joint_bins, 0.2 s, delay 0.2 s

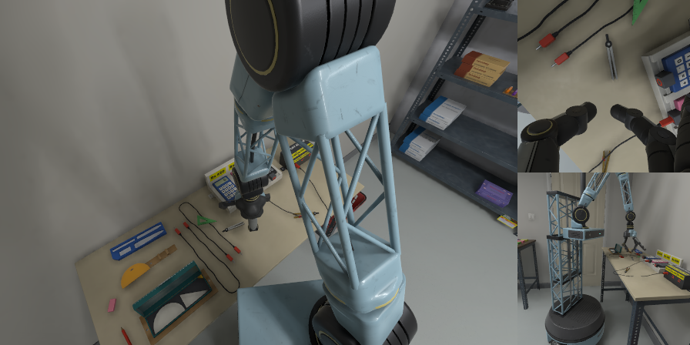R joints -35 24 -9 141 8 10 14, 455 181 965, 11 1 -99, 99 7 11, 19, tips 0 -22 176, 30 116 164, 0 20 178, -30 124 157. Torso joints 590. Base. Camera 17 196 1738, 64 -7 -76, -10 -99 0

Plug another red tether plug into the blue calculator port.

110 132 116 126 155 138 168 33 128 128 128 128 128 128 128 128 128 128 128 128 128 128 128 128
